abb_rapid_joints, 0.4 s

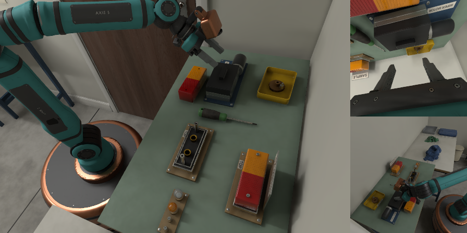R joints -24 -10 113 -43 43 60, 673 152 151, 74 -19 -65, 24 97 -1, 66. Camera 702 -528 693, -20 60 -78, 98 14 -14
MoveAbsJ [-23.5,-10.1,112.7,-43.3,43.2,60.4], vmax, fine, tool0;
g_MoveTo 66.2;

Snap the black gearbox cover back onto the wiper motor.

MoveAbsJ [-27.2,-14.0,111.4,-41.8,49.6,59.2], vmax, fine, tool0;
